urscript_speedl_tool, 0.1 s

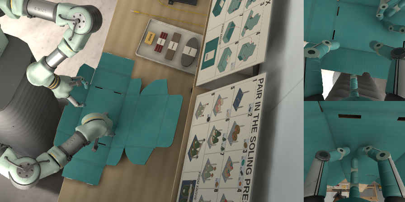R -137 1570 470, 7 96 29, -73 -14 66, 21, tips 0 -20 147, 15 7 145, -16 10 147. L -238 1515 579, 52 85 -3, 35 -25 -90, 78, tips 0 45 146, 39 -22 146, -44 -28 147. Base. Camera 1593, 3 94 35, 100 -4 0

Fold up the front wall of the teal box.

speedl(in_tool([0.000, 0.000, 0.000, 0.00, 0.00, 0.00]), a=5) # right
rq_move(184) # right
set_thumb([0.000, 0.000, 0.000]) # right
set_index([0.000, 0.000, 0.000]) # right
set_middle([0.000, 0.000, 0.000]) # right
speedl(in_tool([0.088, 0.074, 0.041, 0.00, 0.00, 0.00]), a=5) # left
rq_move(140) # left
set_thumb([0.000, 0.000, 0.000]) # left
set_index([0.000, 0.000, 0.000]) # left
set_middle([0.010, 0.013, -0.001]) # left
set_base([0.000, 0.000, 0.00])
